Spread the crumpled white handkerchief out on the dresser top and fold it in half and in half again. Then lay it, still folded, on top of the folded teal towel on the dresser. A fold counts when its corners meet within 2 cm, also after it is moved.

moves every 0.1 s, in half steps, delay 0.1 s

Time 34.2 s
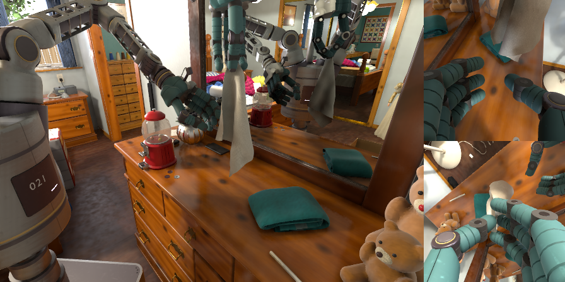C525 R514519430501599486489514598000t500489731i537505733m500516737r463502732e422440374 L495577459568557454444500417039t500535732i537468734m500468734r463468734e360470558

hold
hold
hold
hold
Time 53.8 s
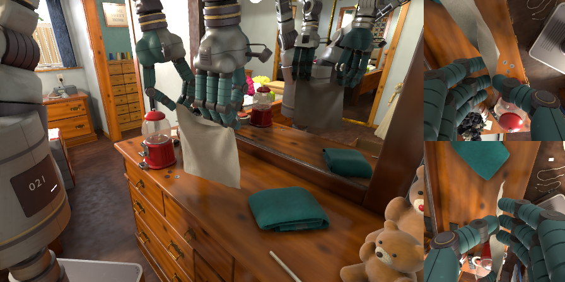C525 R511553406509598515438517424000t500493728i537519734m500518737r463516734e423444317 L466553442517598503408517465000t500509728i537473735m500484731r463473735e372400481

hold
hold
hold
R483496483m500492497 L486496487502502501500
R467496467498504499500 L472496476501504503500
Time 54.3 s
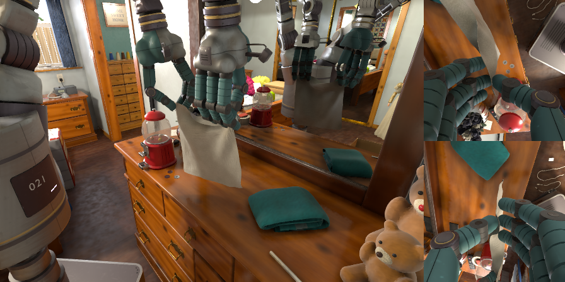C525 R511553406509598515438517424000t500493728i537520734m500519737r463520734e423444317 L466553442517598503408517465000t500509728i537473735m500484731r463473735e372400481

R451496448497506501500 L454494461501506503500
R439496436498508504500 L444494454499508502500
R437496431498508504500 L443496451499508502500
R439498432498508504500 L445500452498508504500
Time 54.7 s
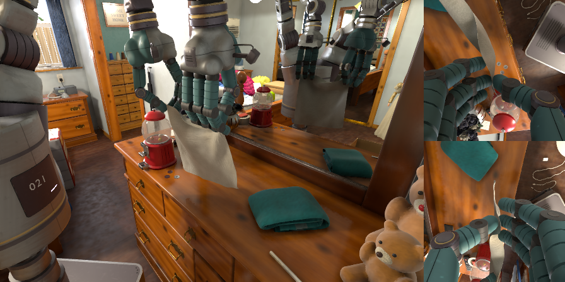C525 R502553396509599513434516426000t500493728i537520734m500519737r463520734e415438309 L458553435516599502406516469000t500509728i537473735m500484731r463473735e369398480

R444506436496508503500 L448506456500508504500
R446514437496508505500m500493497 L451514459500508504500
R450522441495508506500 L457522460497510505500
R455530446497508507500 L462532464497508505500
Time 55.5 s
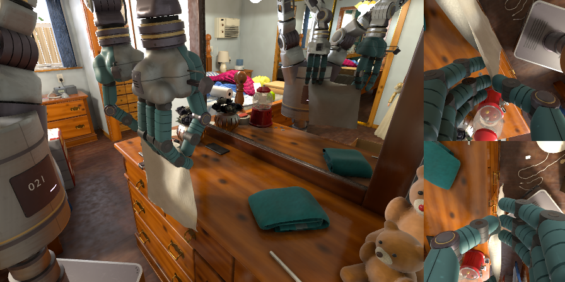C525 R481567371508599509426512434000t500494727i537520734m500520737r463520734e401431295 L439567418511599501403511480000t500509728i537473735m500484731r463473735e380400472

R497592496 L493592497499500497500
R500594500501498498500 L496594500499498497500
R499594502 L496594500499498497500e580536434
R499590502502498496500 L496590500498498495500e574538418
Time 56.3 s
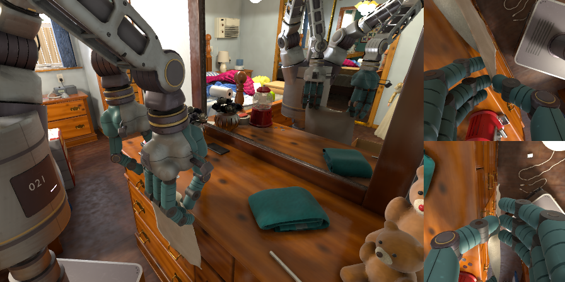C525 R481604370508599510427512433000t500494727i537520734m500520737r463520734e415448295 L439604417512599500403512479000t500509728i537473735m500484731r463473735e406412445

R500540500 L497540501
R499524502501500498500 L497522501e532526502
L498506504e514512502
hold
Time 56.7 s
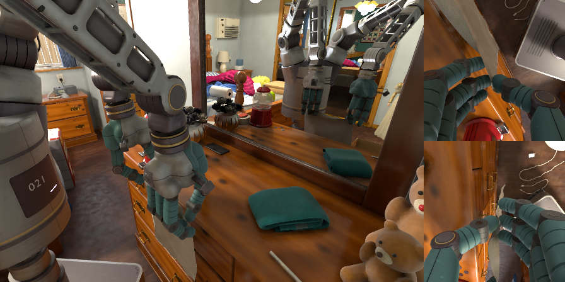C525 R482613370508599511428513432000t500494727i537520734m500520737r463520734e419453296 L438613417513599501403513478000t500509728i537472735m500484731r463473735e413418437

L497496501
hold
hold
R499498502 L498500504
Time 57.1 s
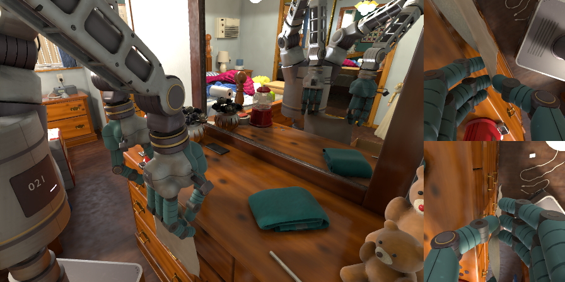C525 R482613370508599511428513432000t500494727i537520734m500520737r463520734e419453296 L438613417514599501403513478000t500509728i537473735m500484731r463473735e413418438

R500498504 L500500504
hold
hold
hold
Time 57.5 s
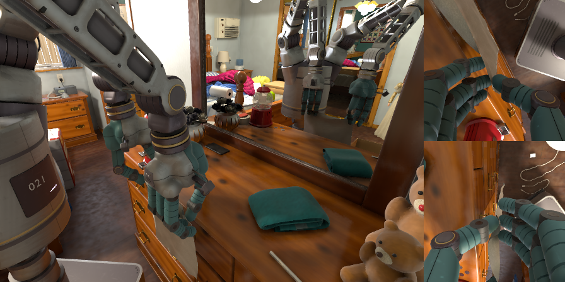C525 R482613371508599511428513432000t500494727i537520734m500520737r463520734e420453296 L439613417513599501403513478000t500509728i537473735m500484731r463473735e413419438

hold
hold
hold
hold
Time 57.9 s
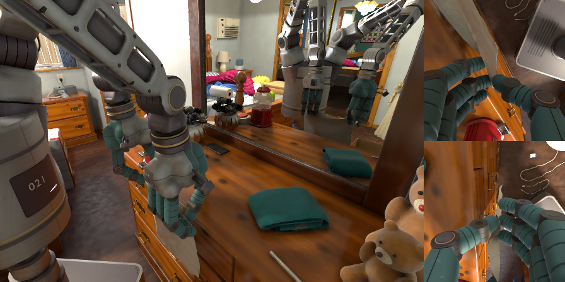C525 R482613370508599511428513432000t500494727i537520734m500520737r463520734e420453296 L439613417514599501403513478000t500509728i537473735m500484731r463473735e413419439

R509502513503498499500 L506504511504494500500
R521508525506496501500 L514510522510486502500e507512452
R531514532508494502500 L522514528514482504500e519522465
R538516538508494502500 L527518532518480504500e528530482
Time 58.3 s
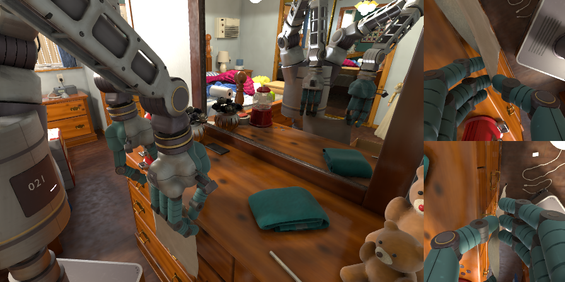C525 R484614373508599513428515432000t500494727i537520735m500520737r463520734e421456296 L441614419513599504404513474000t500509728i537473735m500484731r463473735e414420434

R541516548511494501500 L530518540520478505500e537536493
R548516558513492500500 L532520546520476505500e542542500
R553514560514490498500 L536518550519476502500e540542503
R554512563514490498500 L539516554518478500500
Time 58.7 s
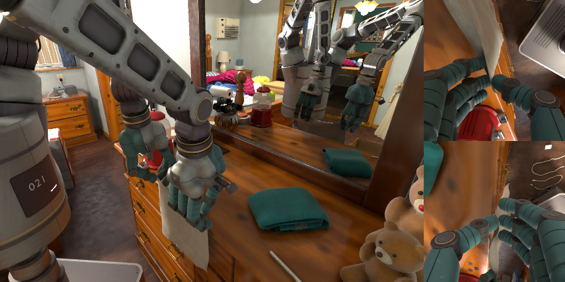C525 R494618383504598521432518429000t500494727i537520735m500520737r463520734e428469297 L447618428506598520409514460000t500509728i537472735m500484731r463473735e421426433

R554506563515492496500 L543512555515480496500
R554500563513494495500 L544506556514482493500
R554496563512494493500 L544504558512486493500
R555494566513494491500 L544502561511488492500
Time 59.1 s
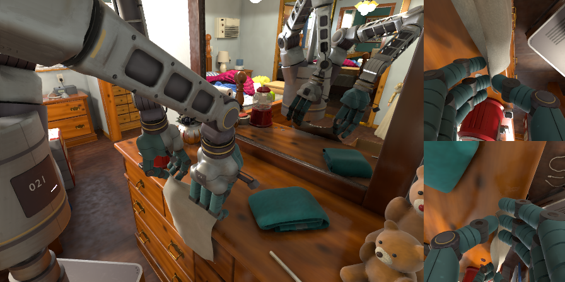C525 R505621398502595531437525426000t500494727i537520735m500520737r463520734e434483301 L457622440503595532417520448000t500509728i537472735m500484731r463473735e427433433

R554492565512496493500 L545500563511490490500
R554488565511500492500 L549498565511492490500
R554486565510502489500 L551496566510494489500e515520501
R554486565510500487500 L550496568510496489500e516520503
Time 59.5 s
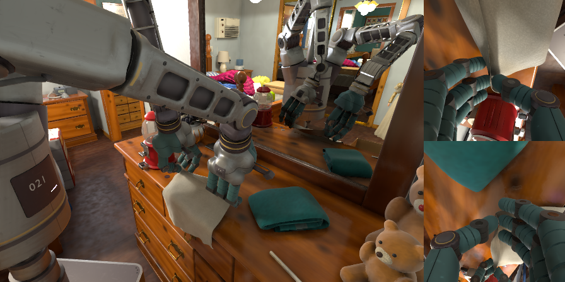C525 R517620412503592539441533427000t500494727i537520735m500520737r463520734e439494308 L468623453504592539423528443000t500509728i537472735m500484731r463473735e430437433

R552490564510500489500 L550496568510498489500
R551494561510502489500 L549500565510500489500
R551498561507504490500 L549502565509500491500
R550504559507502490500i500501500 L546504561509500491500
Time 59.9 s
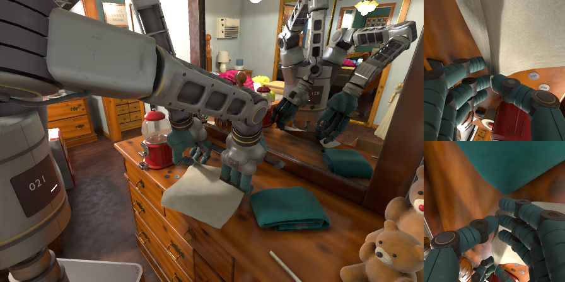C525 R529618427508589545443541429000t500494727i537520735m500520737r463520734e443501318 L479623468509589544426536443000t500509728i537472735m500484731r463473735e432441435

R548506558507502490500 L545506563509500491500
R547510555509502491500 L545510559508500493500
R543512549507502490500i500502501 L541510554508502493500
R539516545506502492500 L534514549507502494500e522540499
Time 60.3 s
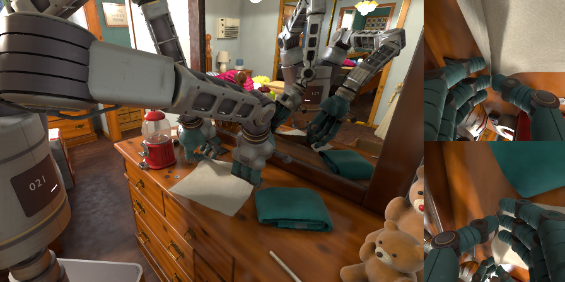C525 R539620441511586549444546431000t500494727i537520734m500520737r463520734e446510331 L490625481512586549429542444000t500509728i537472735m500484731r463473735e436447436

R534520536506502492500 L529516542505502494500e522540501
R529524531i500501500 L525520536505502494500
R526522525503502493500 L521518530
R521520521503502493500 L519516525504500495500
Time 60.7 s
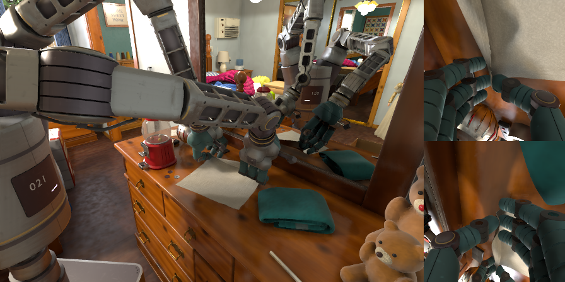C525 R548626451514584552446550432000t500494727i537521735m500520737r463520734e447521346 L498630491515584552429546446000t500509728i537472735m500484731r463473735e441456437

R515514511 L513510519
hold
R503502495
hold
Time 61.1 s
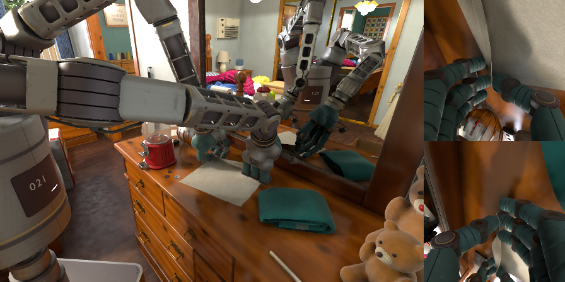C525 R550628454516584551446551433000t500494727i537521735m500520737r463520734e447522350 L501633494516583553430548446000t500509728i537472735m500484731r463473735e443458437

R499500493
hold
Ri500499500 L496496500
hold
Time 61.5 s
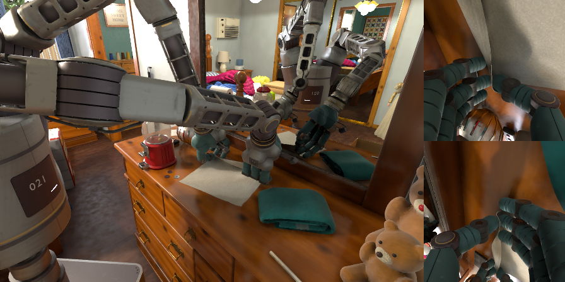C525 R551629454516584551446551433000t500494727i537520735m500520737r463520734e447522350 L501632494516583553430548447000t500509728i537472735m500484731r463473735e443458436

hold
hold
hold
hold
hold
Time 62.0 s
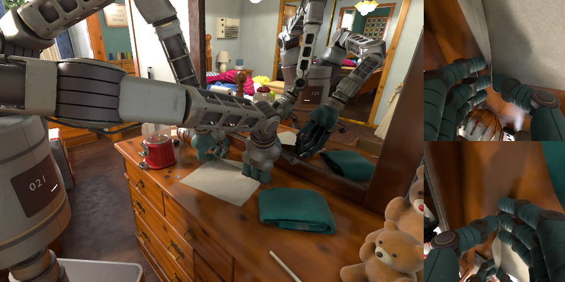C525 R551629454516584552447552433000t500494727i537519734m500520737r463520734e447523349 L501632494516583553430548447000t500509728i537472735m500484731r463473735e443458436

Ri500500501
hold
Ri500499500
R498496495503500499500
hold
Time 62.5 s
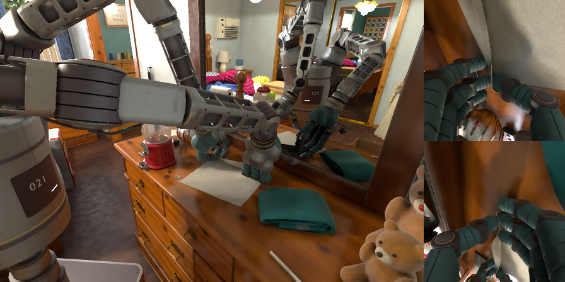C525 R551629454516584552447552433000t500494727i537518735m500520737r463520734e446523349 L501632494516583553430548447000t500509728i537472735m500484731r463473735e443458436

hold
R496484489502500496500 L490480489501498498500
R493470486501500494500i500499500 L483464479503496495500
R487456476502498490500 L475452464503494493500
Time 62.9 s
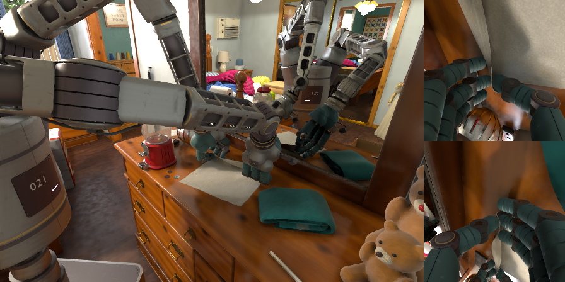C525 R551628454517583553447553434000t500494727i537518735m500520737r463520734e446522347 L500630493517583554431549446000t500509728i537472735m500484731r463473735e442457435

R480452471501498489500 L467452453503492493500
R476460462501498489500 L464458445505490494500
R471470458502498490500 L461468442507492494500e480484453
R469480452504496491500e488472431 L459478437507494494500
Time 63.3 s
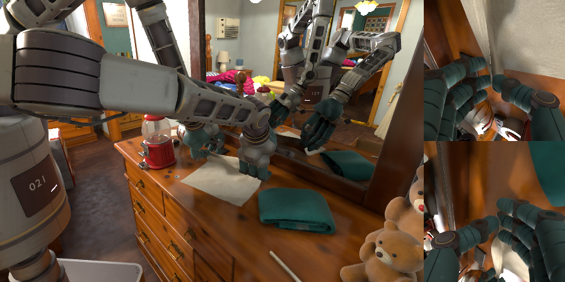C525 R546620447525581554453558434000t500494727i537517735m500520737r463520734e446510329 L493621481519580557438555443000t500509728i537472735m500484731r463473735e435448422

R467486449503496493500e485478433 L460486435506494496500
R467492449503498495500e485490438 L459496437505494498500
R466500451503498495500 L459506441505496498500
R468504454 L462512445505496498500
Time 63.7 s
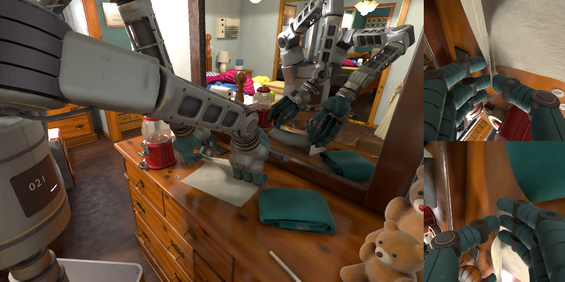C525 R540619438529578555457562435000t500494727i537517735m500520737r463520734e443505318 L485619470519578560442558443000t500509728i537472735m500484731r463473735e431447412

R468508454504498497500 L466516446505496498500
R470512455504498497500 L466520451505498498500
R471514458504498497500 L467522452505500498500
R474512461503498499500i500503501 L473520459
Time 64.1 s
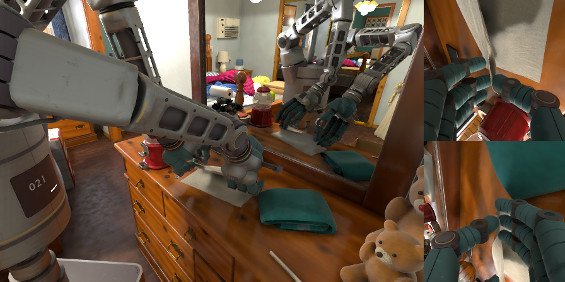C525 R535621429531576558460565436000t500494727i537512733m500520737r463520734e439503307 L478624458520574564444562445000t500509728i537472735m500484731r463473735e428452399

R480512468503498499500 L477516469503498499500
R489508481i500504502 L487508485
Ri500502501
R497498501i500501501
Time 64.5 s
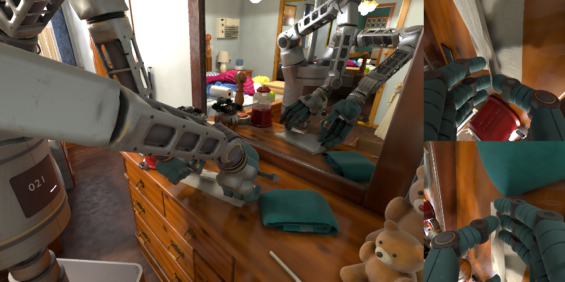C525 R532623424531574560462567437000t500494727i537512733m500520737r463521734e436506299 L474627452520572566446564446000t500509728i537472735m500484731r463473735e426457391

hold
Ri500500501
R496498498 L496496503
R497496501 L498494504
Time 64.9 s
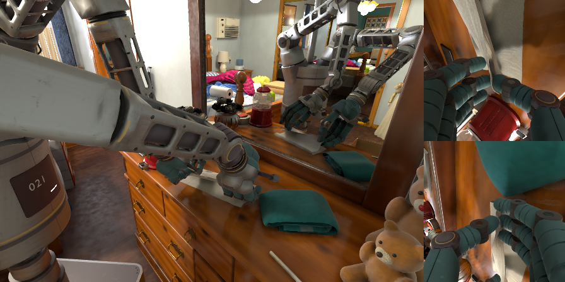C525 R532623424531574560461567437000t500494727i537511733m500520737r463521734e436506299 L475627452520573565445564446000t500509728i537472735m500484731r463473735e426456391

R504484511497502501500 L505482513497500501500
R512472521495502502500i500499500 L514470526495502502500
R520458534491502505500i500499500 L522456539491502505500
R524452538490502507500 L526448543491502505500
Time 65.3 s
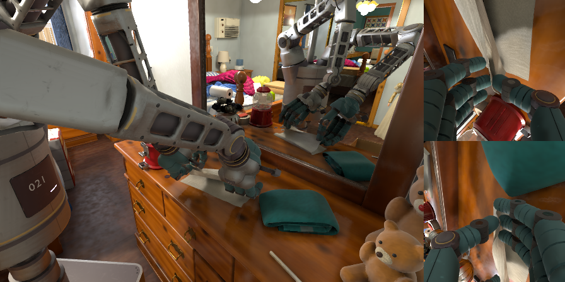C525 R534620426530576558460565436000t500494727i537511733m500520737r463521734e438503302 L477623455520575563444562445000t500509728i537472735m500484731r463473735e426453395

R525448541490502506500 L529444547491500505500
R525450541491502505500 L529446547491500505500e508452601
R527456541492502503500 L531454548493502506500e510462597
R528468544492502503500 L533464553493502506500e509478584
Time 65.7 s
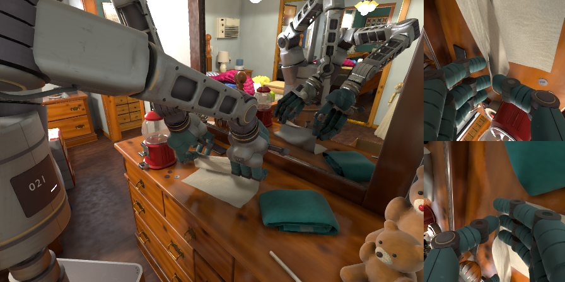C525 R540610435527581552456559432000t500494727i537510733m500520737r463521734e441497314 L483612465518580558441555441000t500509728i537472735m500484731r463473735e427440414

R527488541492502503500 L533486553494500504500
R527506541 L533506551496500503500
R525520536496502498500 L531522548497500501500
R519526525 L525530536
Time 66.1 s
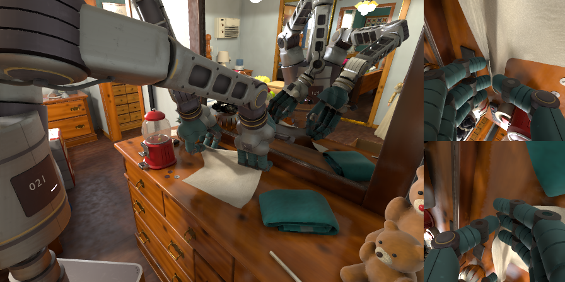C525 R546609444524584548454554430000t500494727i537510733m500520737r463521734e445499328 L491611476515583554438550440000t500509728i537472735m500484731r463473735e429437429

R500526500503502495500 L505534509504500495500
R482528472508502493500 L482534476508500493500
R471524453511502490500 L468530454511502492500
R467520453511500492500 L466528455511502492500
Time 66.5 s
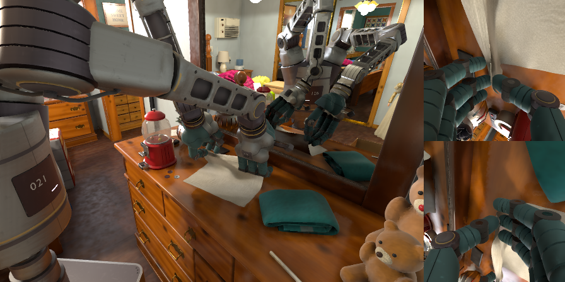C525 R546616443527582550455556431000t500494727i537510733m500520737r463521734e445503330 L492619477516581556440553440000t500509728i537472735m500484731r463473735e433444426

R468520456510500493500e486516440 L469528459510500493500e502546419
R472520460509500495500e487520448 L471528462509500495500e501544432
R473520463506498496500e487526452 L471528462509500495500e498542437
R473520463505498498500e486530454 L472526465506500496500e498542444
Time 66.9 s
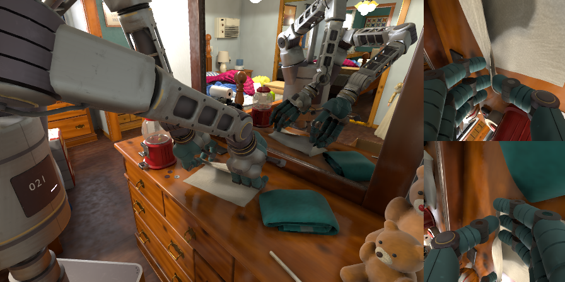C525 R540621435531577555458563435000t500494727i537510733m500520737r463521734e442503316 L486625468520577561442559444000t500509728i537472735m500484731r463473735e433452408

R473520463505500498500e486530456 L474524466504500495500e496540447
R477524460506500496500i500503501e486532456 L476524467506500496500
R479524466506500496500e486538458 L477524469505502498500
R481524469504500500500e487538463 L481518475504502497500
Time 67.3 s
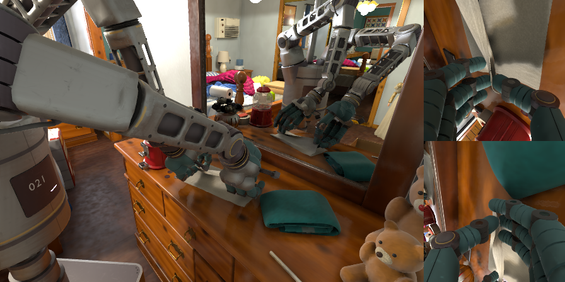C525 R535625428534574558460567438000t500494727i537500729m500520737r463521734e440504307 L481631461522573565444564447000t500509728i537472735m500484731r463473735e431460395

R487516481504500502500e491538476 L488508488501500498500
R493508490e495532487 L495502497
Re498522495
Ri500507503
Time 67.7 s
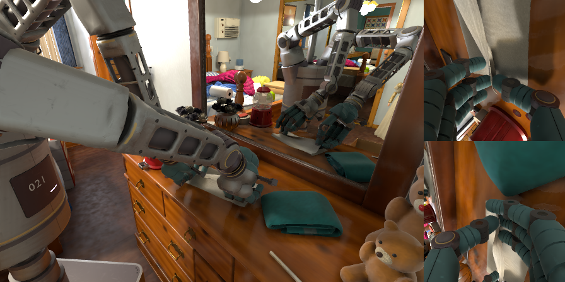C525 R533627426534572560461569439000t500494727i537497727m500520737r463521734e438506303 L479633458523572566445565448000t500509728i537472735m500484731r463473735e429464390

hold
R496504494
hold
hold
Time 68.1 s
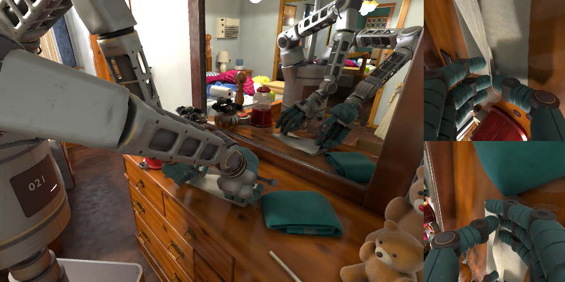C525 R533627426534573560461569439000t500494727i537496726m500520737r463521734e438507303 L479633458523572565445565448000t500509728i537472735m500484731r463473735e429464390

R491504487502502501500i500506503 L491498491503500499500
R484508477503502499500 L484500482504500497500
R481508469504500497500 L482500478504500497500
R482504476505500498500 L483500481504500497500
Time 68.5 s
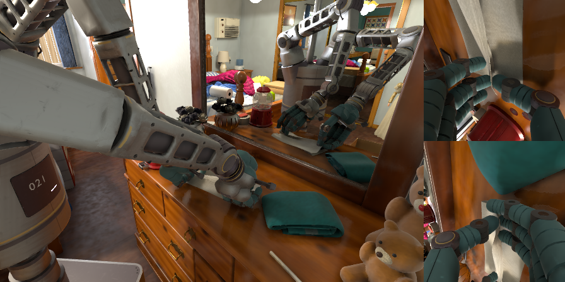C525 R531629423535572560461569439000t500494727i537500728m500520737r463521734e437506301 L477633456524571566445566449000t500509728i537472735m500484731r463473735e428464388

R488500488i500501501 L489500490503500499500
hold
hold
hold
